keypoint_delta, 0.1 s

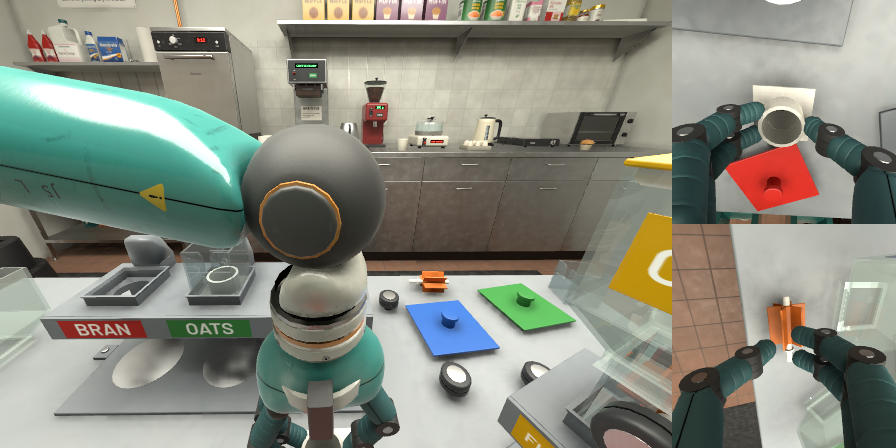R 526 261 21, -26 97 -1, -97 -26 -3, 13, tips 0 -15 145, 12 14 147, -12 15 147. L -10 271 122, 0 100 0, 100 0 5, 32, tips 0 24 144, 12 -24 146, -12 -25 146. Base. Head 0 23. Camera 341, 0 39 92, 100 0 0

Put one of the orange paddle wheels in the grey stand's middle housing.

R500500500495498500504500500t500500500i500501500m500500500 L500485500485500500515500502t500485495i500509498m500513497
